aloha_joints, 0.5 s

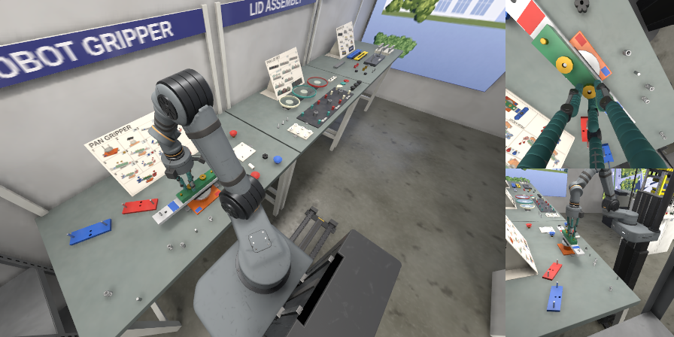R joints 24 -32 21 123 -11 42 -98, 501 -26 134, 0 0 -100, -100 -8 0, 27. Torso joints 813. Base. Camera -7 113 793, 44 -47 -77, -73 -69 0
[0.425, -0.556, 0.359, 2.150, -0.194, 0.732, -1.703, 0.21, 0.813, 0.000, 0.000, 0.000]

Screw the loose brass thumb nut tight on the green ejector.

[0.315, -0.393, 0.343, 2.180, -0.191, 0.720, -0.866, 0.13, 0.813, 0.000, 0.000, 0.000]
